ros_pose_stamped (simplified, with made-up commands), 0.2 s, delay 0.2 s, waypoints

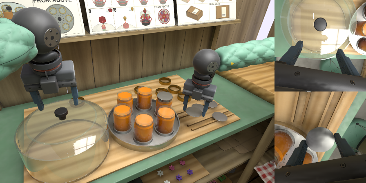R 609 -151 100, 0 0 -100, -82 -57 0, 65. L 656 329 252, 20 -4 -98, -18 -98 0, 80. Base. Camera 191 332 559, 74 -39 -54, -45 -89 3
right_pose: {position: {x: 0.6087, y: -0.1514, z: 0.1000}, orientation: {x: 0.886, y: -0.463, z: 0.000, w: 0.000}}
right_gripper: {position: 0.0646}
left_pose: {position: {x: 0.6555, y: 0.3295, z: 0.2517}, orientation: {x: 0.991, y: -0.088, z: 0.103, w: 0.010}}
left_gripper: {position: 0.0795}
base: {forward: 0.0000, left: 0.0000, turn_left: 0.000}

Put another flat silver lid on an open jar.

right_pose: {position: {x: 0.6170, y: -0.1053, z: 0.1387}, orientation: {x: 0.886, y: -0.463, z: 0.002, w: 0.000}}
right_gripper: {position: 0.0616}
left_pose: {position: {x: 0.6557, y: 0.3298, z: 0.2511}, orientation: {x: 0.991, y: -0.083, z: 0.106, w: 0.011}}
